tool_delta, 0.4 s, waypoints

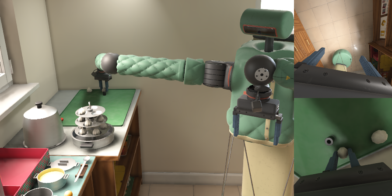R -332 803 2266, 0 100 0, -92 -1 39, 32. L 306 507 947, 0 100 0, -84 0 54, 110. Base. Camera 830, -2 36 93, 100 5 0

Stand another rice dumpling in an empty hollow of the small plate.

R510495444500500500497 L500500500 B500500500
